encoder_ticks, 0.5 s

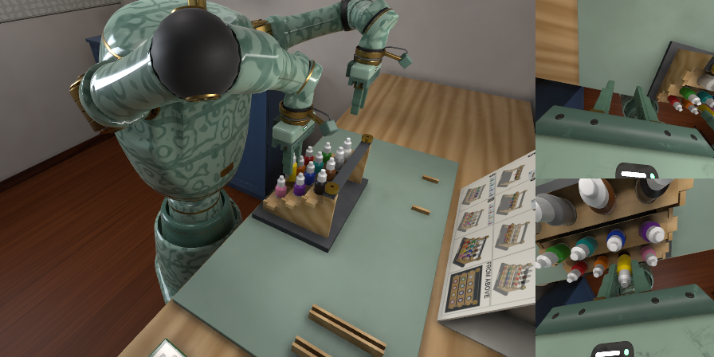R joints 131 14 -110 120 132 -79 119, 372 -20 930, 0 0 -100, 0 -100 0, 24. L joints 120 58 -92 122 144 -118 105, 429 246 987, 0 0 -100, 1 -100 0, 36. Torso joints 228. Base. Camera 621 -536 1347, -40 67 -63, 85 53 2
3542,2204,798,3411,3546,1148,3407,24,3415,2712,1001,3442,3688,708,3239,36,228,0,0,2048

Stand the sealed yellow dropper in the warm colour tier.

3527,2202,789,3411,3523,1159,3408,19,3414,2712,1001,3441,3688,709,3239,36,228,0,0,2048
